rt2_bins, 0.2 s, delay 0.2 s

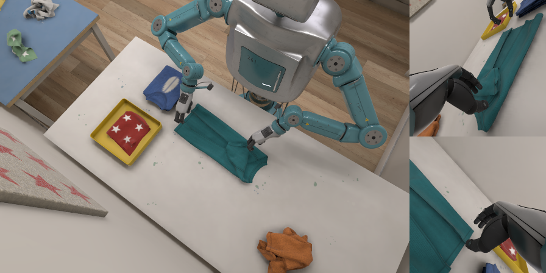R 436 -194 88, 12 0 -99, 99 10 12, 42, tips 15 18 124, 22 75 125, 4 75 125. L 371 145 76, 18 -2 -98, -84 51 -16, 29, tips 15 -25 124, 21 -69 125, 4 -69 125. Base. Camera 775 211 1196, -26 -23 -94, -57 82 -5

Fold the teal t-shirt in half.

0 129 128 129 128 129 129 137 128 128 128 128 128 128 128 129 128 132 135 132 130 133 121 173 128 128 128 128 128 128 128 128 128 128 128 128
